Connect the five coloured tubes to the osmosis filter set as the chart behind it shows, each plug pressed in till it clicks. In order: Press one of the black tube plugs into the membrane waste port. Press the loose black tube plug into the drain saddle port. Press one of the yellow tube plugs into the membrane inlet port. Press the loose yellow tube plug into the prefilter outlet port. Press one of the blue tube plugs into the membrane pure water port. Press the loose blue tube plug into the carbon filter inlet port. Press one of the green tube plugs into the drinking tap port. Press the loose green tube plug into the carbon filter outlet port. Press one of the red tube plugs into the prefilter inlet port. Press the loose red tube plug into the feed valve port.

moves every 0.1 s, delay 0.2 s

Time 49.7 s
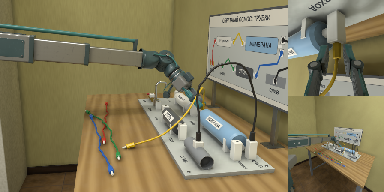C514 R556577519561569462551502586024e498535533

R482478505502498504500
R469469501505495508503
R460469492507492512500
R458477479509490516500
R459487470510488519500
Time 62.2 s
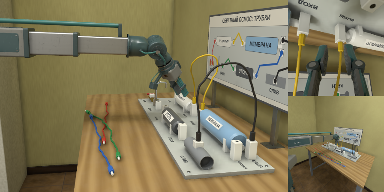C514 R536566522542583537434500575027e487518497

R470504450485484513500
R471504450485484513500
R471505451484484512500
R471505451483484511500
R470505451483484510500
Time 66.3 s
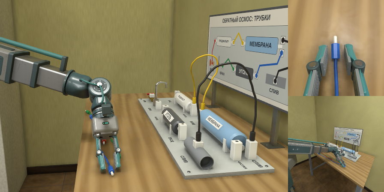C514 R478595423519572434404500472027e443547464

hold
hold
hold
hold
hold
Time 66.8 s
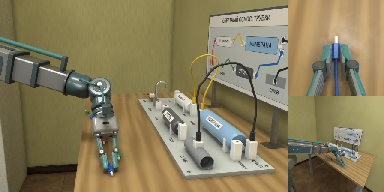C514 R478595423519572434404500472013e443547464

R502491500503506500500
R504483499507512501500
R508477499510517502500
R510478499512520502500
R511482499513521502500
R512484499514522501500
R512486499514522500500
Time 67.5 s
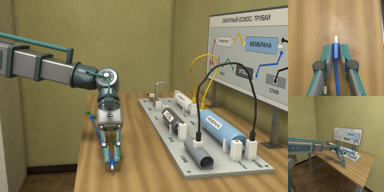C514 R480589422509578438401500487013e451539461

R513488499514522499500
R513489500514522498500
R513490500514521497500
R513490500513522497500
R513491500513522496500
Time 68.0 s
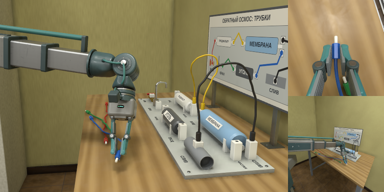C514 R485583422492589455402500517013e465530453

R514492501513522495500
R514492501513521494500
R514493502512521493500
R515493503512521493500
R515493503511522492500
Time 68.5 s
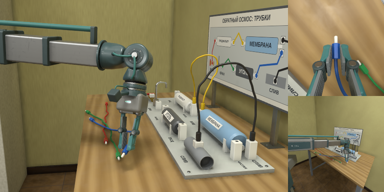C514 R490579422487596475411500546013e473524443

R514494503511522491500
R514494504510522491500
R515495505510522490500
R516494506509522489500
R516495507509522489500
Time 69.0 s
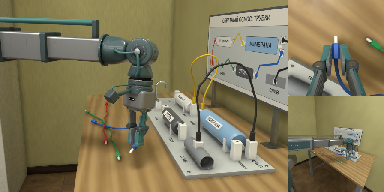C514 R497577424495600495431500573013e476519434

R516494509508522488500
R516495510507522488500
R517495512506522488500
R518495513505522488500
R519495515504522487500
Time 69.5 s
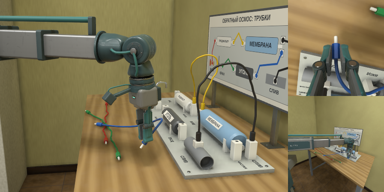C514 R503575427509600504454500589013e474518432

R520495516503522487500
R521496518503522487500
R522496519502522487500
R523496520501522487500
R524496521500522487500
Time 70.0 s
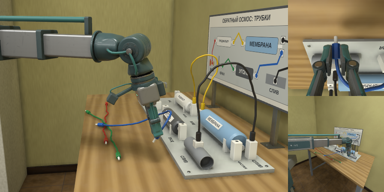C514 R510573433527596504483500599013e471518437

R526496522500523488500
R528496523499523488500
R531496524498523489500
R533496524498523489500
R536496521497523489500
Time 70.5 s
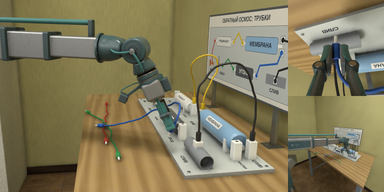C514 R522571442544589492518500598013e472520453

R539496518497524490500
R542495512496524491500
R546494507496524492500
R549494498496524493500
R552495490496525494500
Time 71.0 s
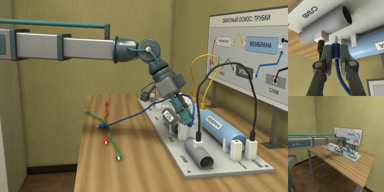C514 R535570449550583474546500589013e482522466

R552497482495525495500
R551499476495525495500
R545504475495523495500
R536508477495520496500
R524512483495516496500
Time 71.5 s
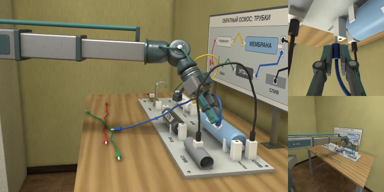C514 R555568445544577453573500568013e505524473

R514513490496512497500
R506510495497508498500
hold
hold
hold
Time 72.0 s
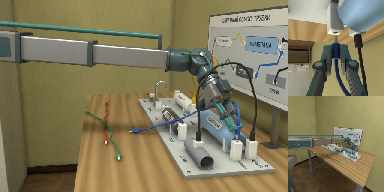C514 R565573438535571439587500550013e520530474

hold
R500501501
R500502501499500500500
R500505501
R500507501
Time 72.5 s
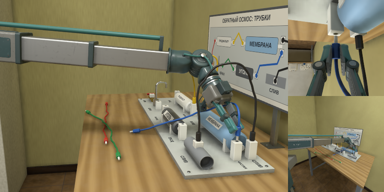C514 R565573438535571438587500549013e520531474

R500509501
R500509501
R500510501
R500512500
R500513500
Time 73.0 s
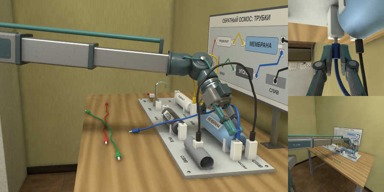C514 R565575438535570437587500549013e520533475

R500513500
R500513500
hold
R500504500
R500499500
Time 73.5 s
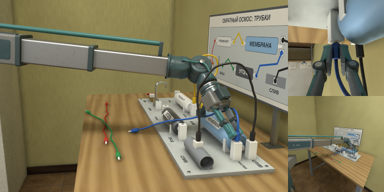C514 R565577439536569437587500549013e520536475

R500498500
hold
hold
hold
R500498500500500500511
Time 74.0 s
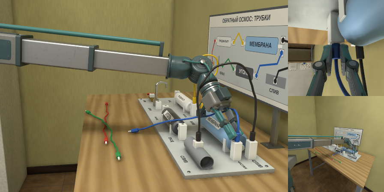C514 R565577438535570438587500549013e520535475

hold
hold
hold
hold
hold
hold
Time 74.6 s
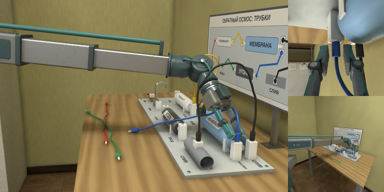C514 R565577439535570438587500549024e520534475

hold
R495491508501499501500
R489481516504497502503
R481471526507494505500
R473467533511492507500
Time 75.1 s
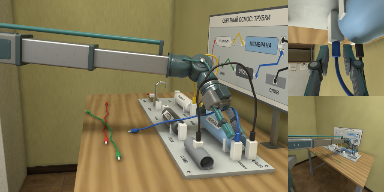C514 R564575440535571439587501550025e519532476

R469468536514489509500
R465472538515488511500
R464477537516487512500
R465481536516487513500
R465485534516487513500
